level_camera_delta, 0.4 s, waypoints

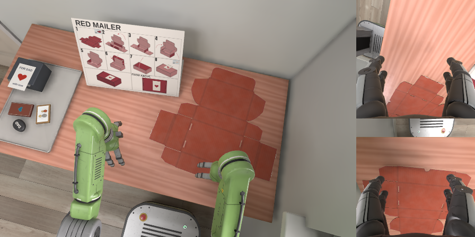R 152 863 52, 0 100 0, -98 0 21, 126, tips 18 -74 147, 18 74 147, -18 74 147, -18 -74 147. L -223 853 164, 0 100 0, -13 0 99, 126, tips 18 74 147, 18 -74 147, -18 -74 147, -18 74 147. Base. Camera 981, 1 96 29, 100 -1 0

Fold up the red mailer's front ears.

R500499498500500500500i500500500m500500500 L500499498500500500500 B527439426
